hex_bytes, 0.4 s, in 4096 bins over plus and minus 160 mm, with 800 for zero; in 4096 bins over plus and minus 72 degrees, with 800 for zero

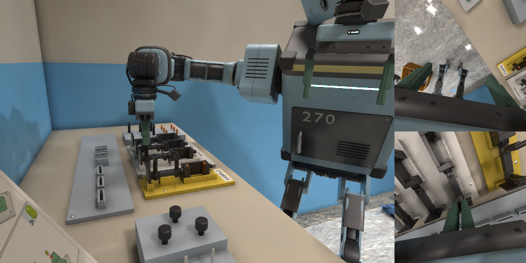R -142 218 680, 0 100 0, 18 0 -98, 6. L 271 50 463, 0 100 0, -87 0 49, 110. Base. Camera 300, 1 27 96, 100 -2 0

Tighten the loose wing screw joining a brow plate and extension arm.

8008008008027FF9DFFF6800800800800800800000800800800
